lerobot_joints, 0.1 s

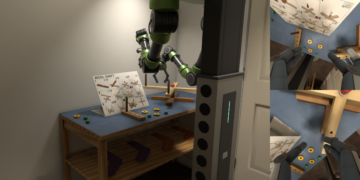R joints 12 15 109 33 -101 133, 550 -268 998, -3 -2 -100, -68 -74 4, 44, tips 0 -31 146, 12 30 146, -12 30 146. L joints -31 43 86 24 -108 146, 565 -110 1122, -9 17 -98, 20 -96 -18, 70, tips 0 44 145, 12 -43 147, -12 -43 147. Torso joints 677. Base. Camera -796 1158 1351, 74 -64 -21, -65 -76 0
{"right_j1.pos": 12.2, "right_j2.pos": 14.5, "right_j3.pos": 109.3, "right_j4.pos": 32.8, "right_j5.pos": -100.7, "right_j6.pos": 133.4, "right_grip.pos": 35, "right_thumb_x.pos": 0.0, "right_thumb_y.pos": -30.9, "right_thumb_z.pos": 145.7, "right_index_x.pos": 11.5, "right_index_y.pos": 29.8, "right_index_z.pos": 146.5, "right_middle_x.pos": -11.5, "right_middle_y.pos": 30.2, "right_middle_z.pos": 146.4, "left_j1.pos": -31.5, "left_j2.pos": 42.6, "left_j3.pos": 86.4, "left_j4.pos": 24.0, "left_j5.pos": -107.8, "left_j6.pos": 146.4, "left_grip.pos": 55, "left_thumb_x.pos": 0.0, "left_thumb_y.pos": 43.7, "left_thumb_z.pos": 145.4, "left_index_x.pos": 11.5, "left_index_y.pos": -43.0, "left_index_z.pos": 146.7, "left_middle_x.pos": -11.5, "left_middle_y.pos": -42.8, "left_middle_z.pos": 146.6, "t1.pos": 677.3, "forward.pos": 0.0, "left.pos": 0.0, "turn_left.pos": 0.0}

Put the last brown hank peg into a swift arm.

{"right_j1.pos": 2.6, "right_j2.pos": 12.7, "right_j3.pos": 112.0, "right_j4.pos": 29.8, "right_j5.pos": -97.8, "right_j6.pos": 139.4, "right_grip.pos": 35, "right_thumb_x.pos": 0.0, "right_thumb_y.pos": -31.0, "right_thumb_z.pos": 145.6, "right_index_x.pos": 11.5, "right_index_y.pos": 29.9, "right_index_z.pos": 146.4, "right_middle_x.pos": -11.5, "right_middle_y.pos": 30.3, "right_middle_z.pos": 146.4, "left_j1.pos": -24.9, "left_j2.pos": 44.3, "left_j3.pos": 84.1, "left_j4.pos": 19.5, "left_j5.pos": -107.1, "left_j6.pos": 149.7, "left_grip.pos": 56, "left_thumb_x.pos": 0.0, "left_thumb_y.pos": 44.0, "left_thumb_z.pos": 145.4, "left_index_x.pos": 11.5, "left_index_y.pos": -43.2, "left_index_z.pos": 146.7, "left_middle_x.pos": -11.5, "left_middle_y.pos": -43.0, "left_middle_z.pos": 146.6, "t1.pos": 677.3, "forward.pos": 0.0, "left.pos": 0.0, "turn_left.pos": 0.0}
